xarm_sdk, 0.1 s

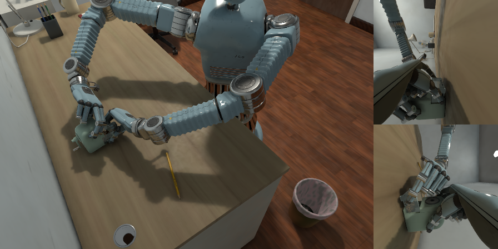R 552 -425 829, 73 -20 -65, 45 86 24, 63, tips 16 44 129, 25 123 128, 7 124 128, -10 64 57, -22 62 51. L 509 -386 776, 45 -64 -63, 74 66 -13, 31, tips 17 -52 129, 16 -129 128, 7 -70 78, -9 -62 63, -21 -61 55. Camera 1003 56 1487, -62 -18 -77, -21 98 -6
right.set_servo_cartesian([552.3, -425.0, 828.5, 159.4, 46.1, 137.3])
right.set_gripper_position(494)
right.move_thumb(15.7, 44.3, 128.9)
right.move_index(25.1, 123.2, 128.3)
right.move_middle(7.3, 124.1, 128.2)
right.move_ring(-10.1, 64.4, 57.4)
right.move_little(-22.2, 62.3, 51.1)
left.set_servo_cartesian([508.5, -386.2, 776.1, -167.9, 50.2, 140.9])
left.set_gripper_position(242)
left.move_thumb(16.5, -52.2, 129.2)
left.move_index(15.7, -129.2, 127.6)
left.move_middle(6.8, -69.8, 77.8)
left.move_ring(-9.2, -62.3, 63.3)
left.move_little(-21.1, -61.1, 55.1)

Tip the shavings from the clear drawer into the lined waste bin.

right.set_servo_cartesian([552.6, -424.8, 827.8, 159.5, 46.1, 137.3])
right.set_gripper_position(372)
right.move_thumb(16.8, 60.9, 129.0)
right.move_index(23.6, 107.2, 127.1)
right.move_middle(7.1, 109.4, 125.4)
right.move_ring(-10.4, 64.8, 57.1)
right.move_little(-21.6, 62.3, 51.0)
left.set_servo_cartesian([505.7, -382.6, 775.6, -168.0, 50.2, 140.9])
left.set_gripper_position(127)
left.move_thumb(16.4, -69.3, 127.8)
left.move_index(18.8, -99.6, 124.6)
left.move_middle(6.9, -68.7, 74.7)
left.move_ring(-9.2, -62.3, 59.9)
left.move_little(-20.9, -61.1, 52.6)
